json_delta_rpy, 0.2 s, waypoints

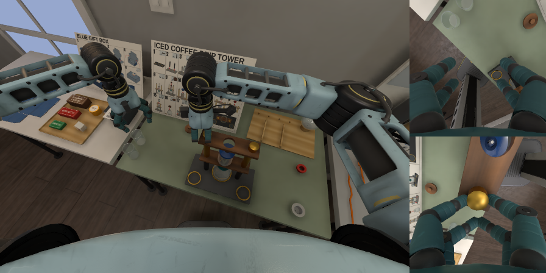R 402 13 1064, -1 1 -100, -100 -3 1, 22, tips 18 -19 130, 19 19 131, -19 5 125, -19 -4 125. L 464 240 1052, 0 0 -100, 50 -87 0, 62, tips 19 39 131, 19 -39 131, -19 -39 131, -19 39 131. Base. Head 0 58. Camera 124 2 1497, 53 0 -85, 0 -100 0

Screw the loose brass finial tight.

{"right": {"position": {"x": 4.0, "y": 0.0, "z": 2.0}, "rotation": {"roll": -0.5, "pitch": -0.5, "yaw": -10.5}, "grip": 0.07, "thumb": {"thumb_x": 0.3, "thumb_y": 31.3, "thumb_z": -16.8}, "index": {"index_x": -1.0, "index_y": -45.0, "index_z": -32.0}, "middle": {"middle_x": 0.0, "middle_y": -26.5, "middle_z": -20.1}, "ring": {"ring_x": 0.0, "ring_y": 25.7, "ring_z": -20.2}}, "left": {"position": {"x": -0.2, "y": 0.1, "z": -0.3}, "rotation": {"roll": 0.2, "pitch": -0.4, "yaw": 0.1}, "thumb": {"thumb_x": 0.0, "thumb_y": 0.2, "thumb_z": 0.0}, "index": {"index_x": 0.0, "index_y": -0.3, "index_z": 0.0}, "middle": {"middle_x": 0.0, "middle_y": -0.3, "middle_z": 0.0}, "ring": {"ring_x": 0.0, "ring_y": 0.1, "ring_z": 0.0}}, "base": {"forward": 0.1, "left": 0.0, "turn_left": 0.0}, "head": {"pan": -0.1, "tilt": -0.1}}
